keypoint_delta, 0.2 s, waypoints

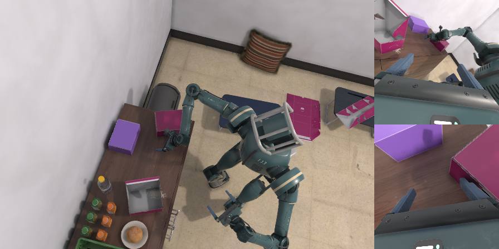R 4 1740 739, -59 77 25, 37 -2 93, 110. L 303 1510 328, -50 31 81, 74 -32 58, 110. Camera 2602, 8 89 45, 100 -9 0

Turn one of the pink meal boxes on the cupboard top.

R492499522499500501500500501
